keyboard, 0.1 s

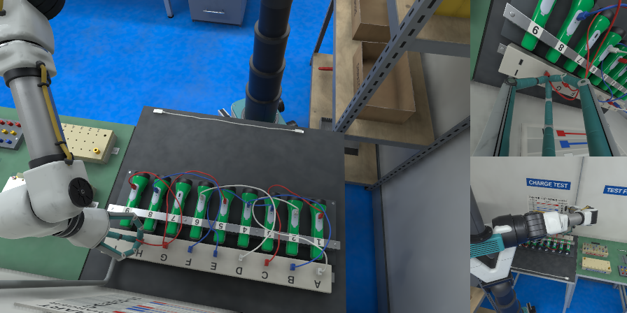R -249 701 93, 28 96 -3, 95 -28 -15, 1, tips 0 -6 199, 7 4 200, -6 3 200. Base. Camera 1594, 0 91 42, 100 0 0

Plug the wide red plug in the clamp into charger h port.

> f2 j2 x1
